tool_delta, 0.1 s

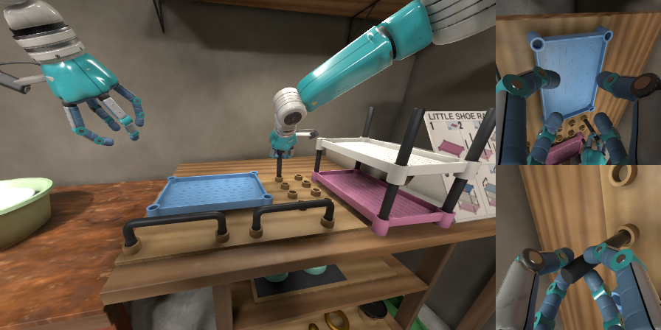R 115 158 571, 7 72 69, -74 51 -45, 19, tips 0 -15 124, 16 0 124, 0 17 123, -16 0 124. L -246 45 330, 9 87 49, -85 -19 49, 50, tips 0 31 123, 32 0 123, 0 -31 124, -32 0 123. Base. Head -21 20. Camera 280, 0 34 94, 100 0 0

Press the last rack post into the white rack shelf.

R496496495500500500484t500511494i485500491m500484492r515500491 L500500500500500500501t500500500i501500500m500500500r500500499 B500500500 E500500
